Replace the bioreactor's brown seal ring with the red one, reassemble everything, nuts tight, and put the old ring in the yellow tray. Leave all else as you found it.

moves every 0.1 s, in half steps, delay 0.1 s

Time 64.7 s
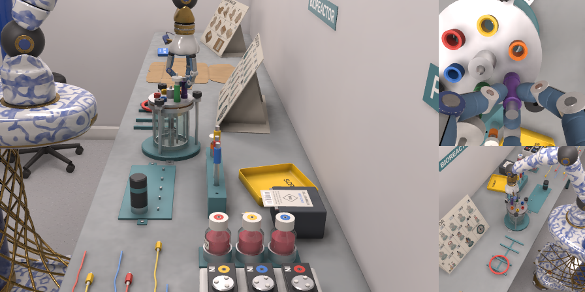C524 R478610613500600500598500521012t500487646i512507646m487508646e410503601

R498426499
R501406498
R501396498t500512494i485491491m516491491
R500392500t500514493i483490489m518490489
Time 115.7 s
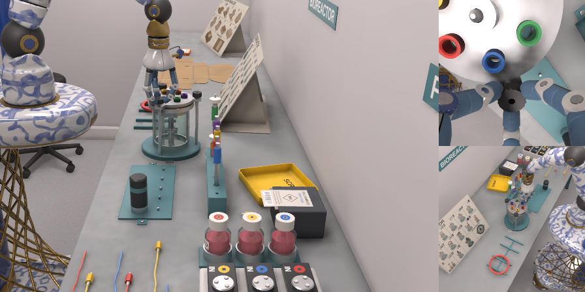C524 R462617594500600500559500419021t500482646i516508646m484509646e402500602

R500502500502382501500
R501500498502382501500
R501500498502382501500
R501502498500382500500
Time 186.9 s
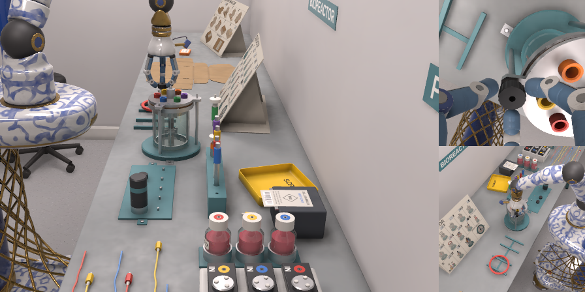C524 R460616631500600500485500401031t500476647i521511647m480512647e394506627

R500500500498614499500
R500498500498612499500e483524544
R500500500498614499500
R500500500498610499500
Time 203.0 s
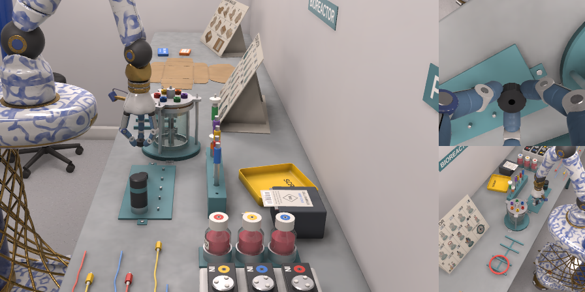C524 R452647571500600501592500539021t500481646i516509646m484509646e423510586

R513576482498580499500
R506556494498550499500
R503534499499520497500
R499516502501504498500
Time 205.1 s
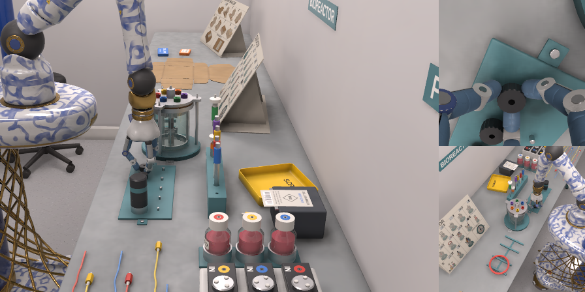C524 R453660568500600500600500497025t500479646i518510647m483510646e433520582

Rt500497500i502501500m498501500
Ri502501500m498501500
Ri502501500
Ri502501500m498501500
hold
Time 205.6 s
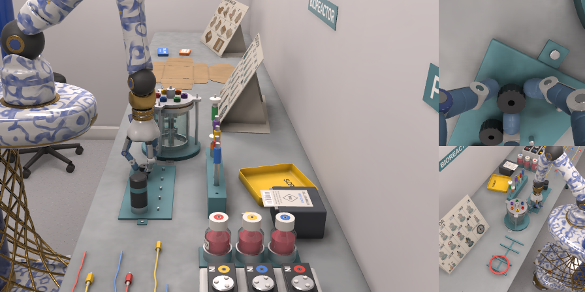C524 R453660568500600500600500498031t500476646i521511646m479511646e433520582

Rt500499500i501501500
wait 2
R500496500t500499500i501501500m499501500
R500476500500498500500t500499500m498501500
R499452502500496500500t500499500i501501500
R499424502
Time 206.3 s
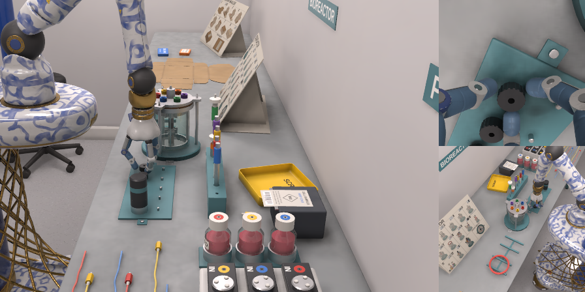C524 R453657568500600500600500499034t500475646i522512646m478512646e429516585

R501404503500496500500
R502396508499488502500
R506396517499480502500
R512398531499476502500
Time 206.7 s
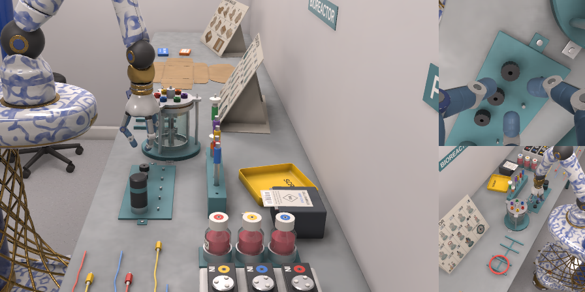C524 R454636570501600500600499506035t500474646i522513646m477513646e413504592

R517404545499474502500
R522414560500474500500
R528424570500474500500
R531436581501474503500
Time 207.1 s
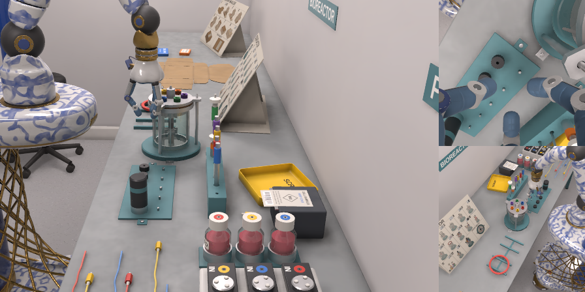C524 R457617580501600500597499524035t500474646i522513646m477513646e398497595

R534446588501474503500
R537458594500474500500
R536472596500476500500
R533496590500476500500
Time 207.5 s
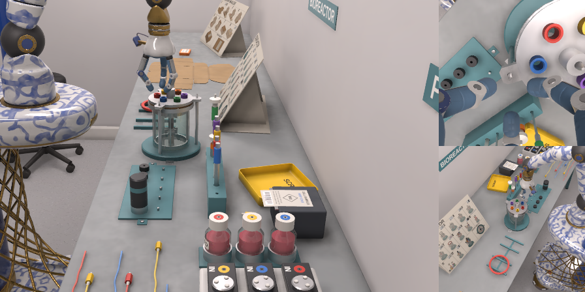C524 R464606599500600499591500542035t500474646i522513646m477513646e397497599

R527518575503480499500
R517538545503486499500e530518532
R506548517
R501546503
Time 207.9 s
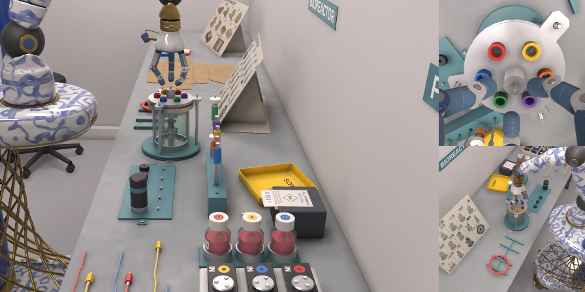C524 R468611613500600500585500553035t500474646i522513646m477513646e403501606

R500534500
hold
R498504499
R499500497500498500500
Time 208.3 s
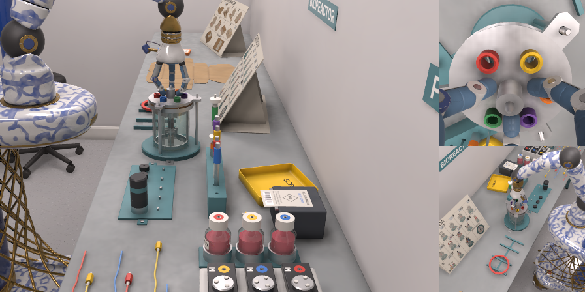C524 R468617613500600500585500553035t500474646i522513646m477513646e406502607

hold
R500500500500500500500
Rt500502500i498499500m502500500
Rt500505500i496498500m504498500
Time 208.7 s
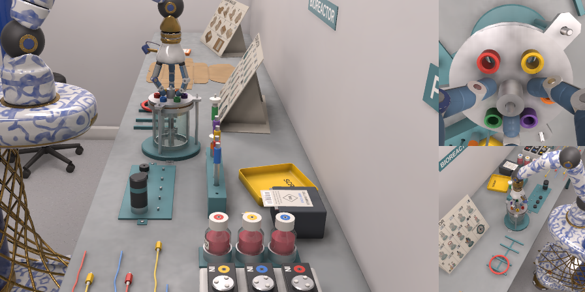C524 R468617613500600500584500553035t500475646i522513646m478513646e406502606

hold
Rt500505500i496498500m503498500
Rt500505500i496497500m503498500
Rt500505500i496497500m503498500
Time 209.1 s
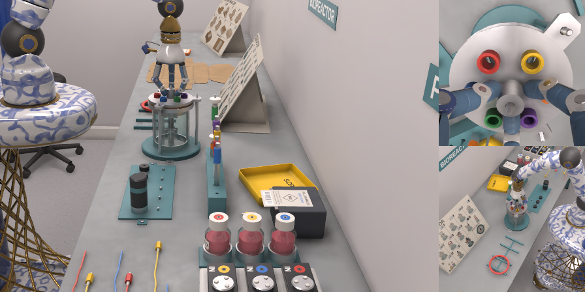C524 R468617613500600500585500553025t500480647i517510646m482511646e406502606

Rt500499500i496497500m504498500
Ri501500500
Rt500507498i494496497m505497498
Rt500517493i483491490m515491491
Rt500519491i478488487m520489487
hold
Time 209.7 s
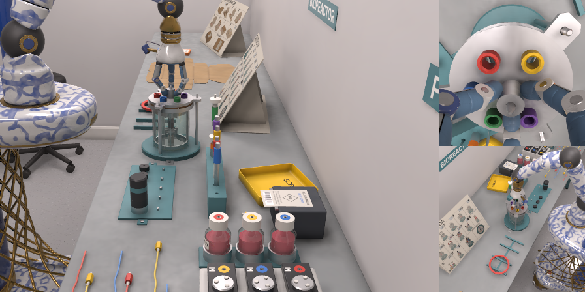C524 R468617613500600500585500553019t500483646i514509646m485509646e406502606

Ri480488488
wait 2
R502486501
R502472501
R501462498t500518491i479487486m520488487
R500454500t500520489i476486484m522486485
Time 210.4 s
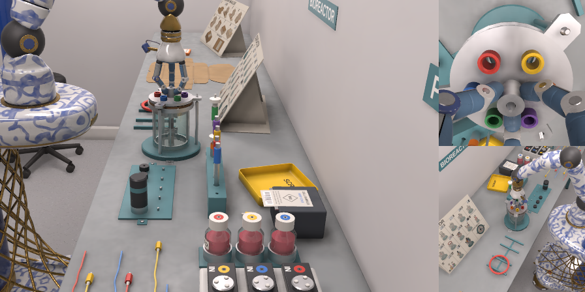C524 R468614613500600500584500553019t500483646i515509646m485509646e404501605

R500440500t500522488i474484482m525485483
R499422506t500523487i473484480m526484481
R488428528
R479450555
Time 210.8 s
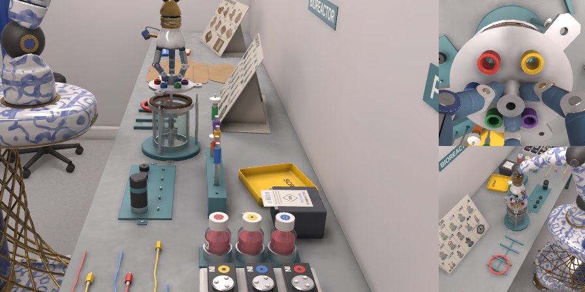C524 R468602614500600500585500553018t500483646i514509646m485509646e397498602

R468478581
R463496597
R460516602500500500500
R461530600
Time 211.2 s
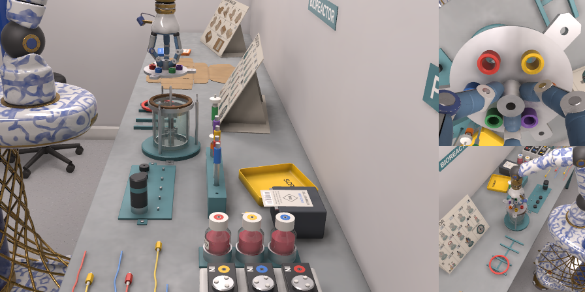C524 R461599632500600500585500553018t500483646i514509646m485509646e394498606

R464544595
R467556585e510524557
R472570574
R477582561
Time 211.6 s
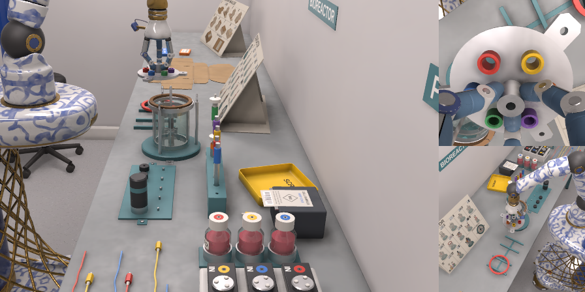C524 R453611651500600499584501553018t500483646i514509646m485509646e396503618

R482592545
R488600532
R493604519
R497604505
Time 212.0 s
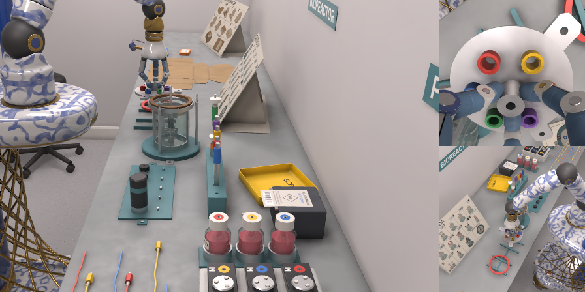C524 R449632661500600500585501553018t500483646i514509646m485509646e404513630

R499594497
R499580497
R501554498
R499528497
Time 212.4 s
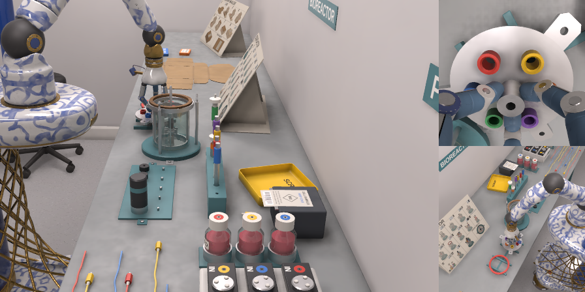C524 R449653661500600500585501553018t500483646i514509646m485509646e412523637

R499508497
hold
hold
R499502497t500512494i486491492m514491492
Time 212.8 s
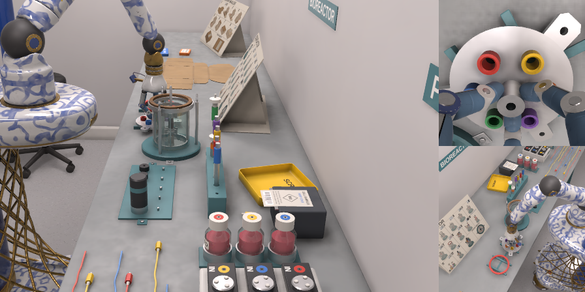C524 R449655661500600500585500553018t500483646i514509646m485510646e413524637

Rt500501500i499500500m501500500
Rt500499500i501500500m499500500
Rt500498500i501501500m499501500
Rt500498500i501501500m499501500
R500500500t500498500i502501500m498501500
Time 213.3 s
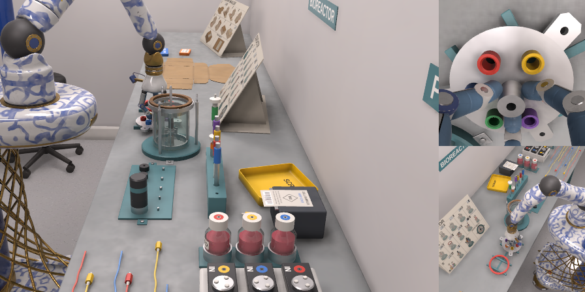C524 R449655661500600500585500553024t500480647i516511647m483511646e413524637

Rt500495500i505502500m495502500
hold
Ri503501500m497500501
hold
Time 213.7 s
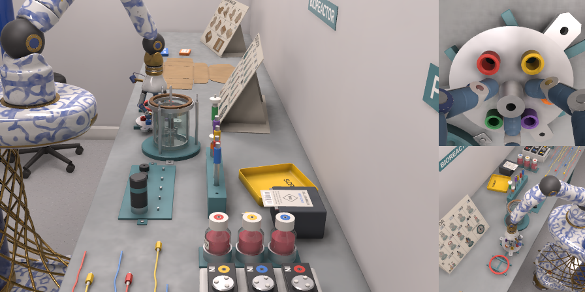C524 R449655661500600500585500553033t500475647i521512647m478512647e413524637

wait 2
R501476498500502500500t500495500i505503500m496503500
R504450493500506500500t500489500i510505500m491506500
R510428480500512500500t500485500i514508500m487508500
R518416466500518500500t500483500i516509500m484509500
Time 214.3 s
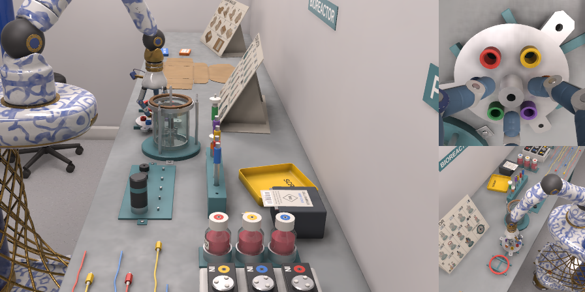C524 R450648660500600500586500551046t500468647i527515647m473516647e409518633

R524410456500520500500t500483500i516509500m484509500
R527412446498520499500t500482500i516510500m483510500
R529418440498520499500t500482500i516510500m483510500
R527424435499522502500t500482499i517510499m483510499e476466458
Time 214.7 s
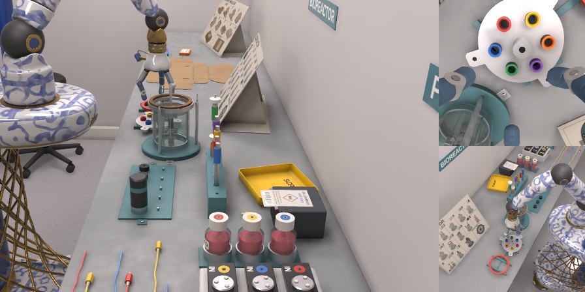C524 R455630650501600501593499538090t500446647i546526647m454526647e404508622

R528428430499522502500t500482499i517509499m484509499
R530432427499520502500t500485500i515508499m485508499
R530440420497520501500t500489500
R528450414498522499500i505503500m495503500
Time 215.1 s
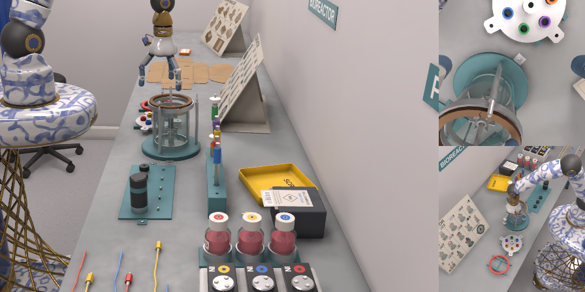C524 R461615635500600501597500523135t500424647i565538646m434538647e400502613

R526466413500520500500
R525488412499518502500
R518522431497516501500
R509548458498514499500
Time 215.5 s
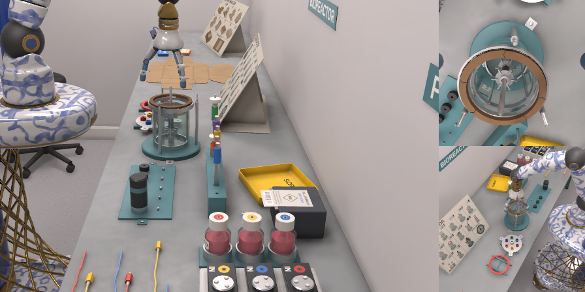C524 R467609617500600500600500509142t500421647i569539646m431539647e402501607

R504554481
R501546494500502500500
R498526499
hold
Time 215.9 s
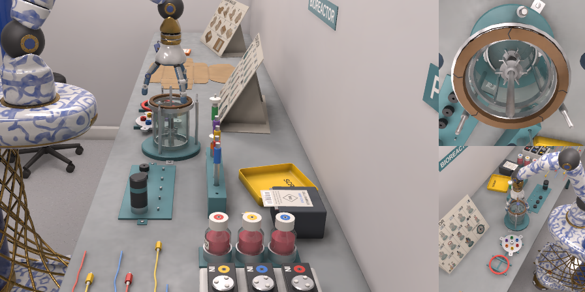C524 R468620613500600500600500504142t500421647i568539646m432539647e407504609

R499500502
hold
R502502501
R501512498
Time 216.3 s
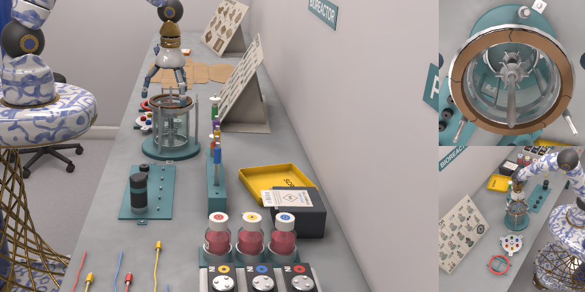C524 R468620613500600500600500504142t500421647i568539646m432539647e407504609

R501520498
R501516498
R500506500
hold
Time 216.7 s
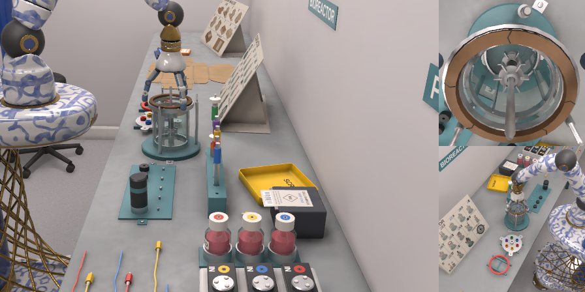C524 R468624613500600500600500504142t500421647i568539646m432539647e409505610

hold
Rt500506500i495497500m504498500
hold
Rt500505500m504498500
Rt500499500m499500500
Rt500503502i495497502m505497502
Rt500506502i492495502m508495502
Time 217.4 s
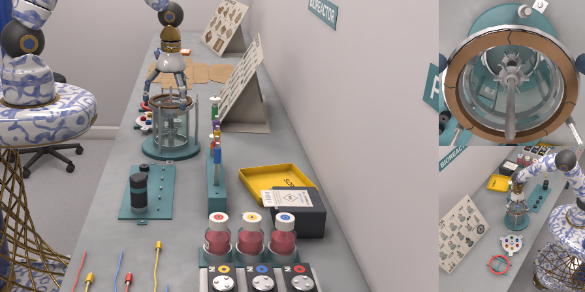C524 R468623613500600500600500504134t500424647i564537646m434538647e409505610

Ri492496502
Rt500506501i492496502
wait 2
Rm506497502
R500500500
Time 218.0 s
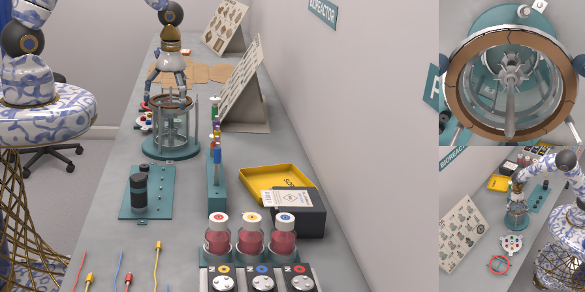C524 R468623613500600500600500504129t500427647i562536647m437536647e409505610

Rt500506501i492496502m507496502
R498500499i492496501m507496501
R498498499t500506501i491495501m509495501
Rt500507501i490494501m510494501
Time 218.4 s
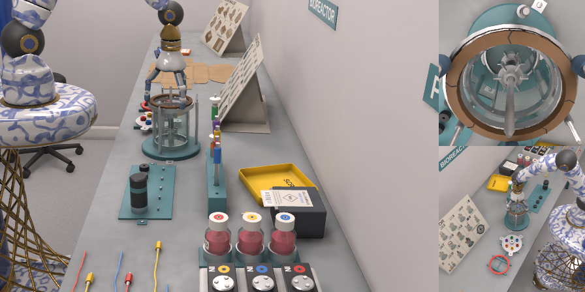C524 R468623613500600500600500504126t500428647i561535647m438536648e408505610

R500496500
R500494500i490495502m510495502
R500492500
R500492500t500507501
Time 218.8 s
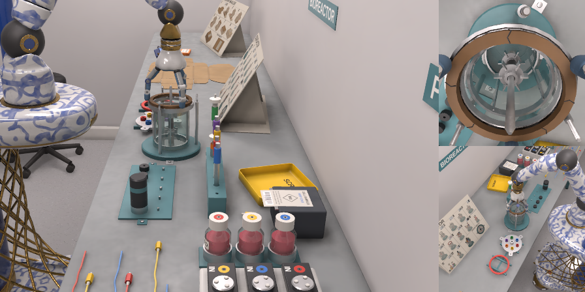C524 R468622613500600500600500504125t500428647i560534647m438535647e408504609

hold
hold
hold
R500480500
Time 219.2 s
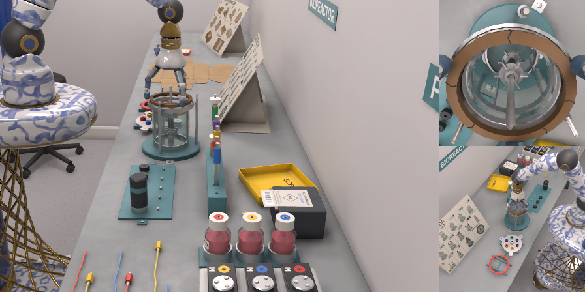C524 R468621613500600500600500504125t500429647i560535647m438535647e407504609

R500458500
R500438500
R501430498
R501438498
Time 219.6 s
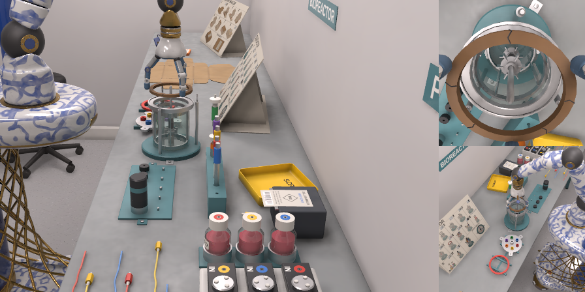C524 R468609613500600500600500504125t500429647i560535647m438535647e401500606

R500456500
R500476500
hold
hold
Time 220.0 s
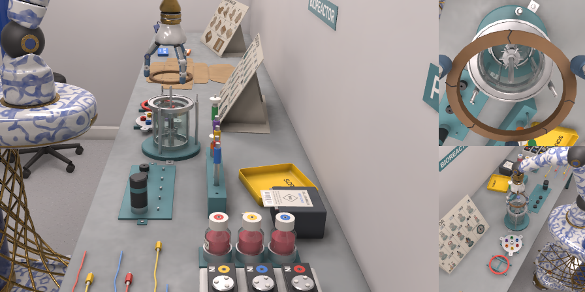C524 R468603613500600500600500504125t500429647i560535647m438535647e399499604

hold
B503500500
B511499500
B521498500
B529497500
